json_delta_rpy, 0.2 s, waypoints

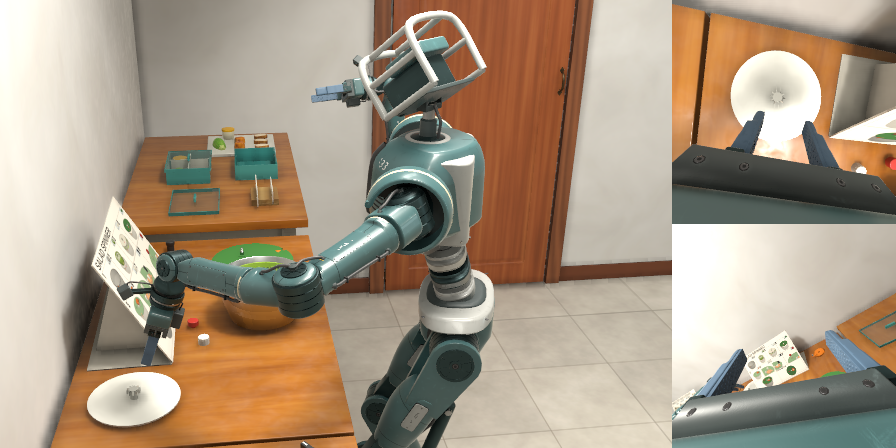R 358 -394 484, 93 35 -10, 29 -88 -39, 110. L 569 384 115, 32 8 -94, 24 -97 0, 54. Base. Camera -59 1721 1007, 16 -91 -39, -99 -17 0

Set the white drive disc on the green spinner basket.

{"right": {"position": {"x": 0.1, "y": -0.1, "z": -0.2}}, "left": {"position": {"x": 20.2, "y": 20.5, "z": -39.5}, "rotation": {"roll": 0.5, "pitch": -1.0, "yaw": 2.5}}, "base": {"forward": -0.4, "left": 0.1, "turn_left": 0.0}}
